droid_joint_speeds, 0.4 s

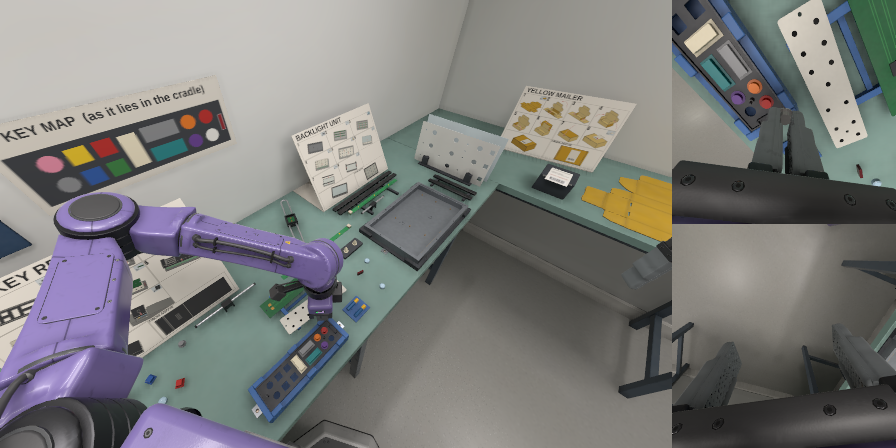R joints 149 73 46 94 -28 -128 62, 461 -450 1164, 0 0 -100, 0 100 0, 94. L joints 99 44 69 125 -68 -88 32, 380 118 933, 0 0 -100, 96 28 0, 10. Torso joints 798. Base. Head 14 46. Camera 128 19 1516, 68 17 -72, 25 -97 0

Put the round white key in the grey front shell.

[-0.02, 0.02, 0.00, 0.02, -0.03, 0.03, -0.01, 0.00, -0.10, -0.20, -0.02, 0.03, -0.15, 0.04, 0.23, 0.92, 0.012, 0.000, 0.000, 0.000, 0.00, 0.00]
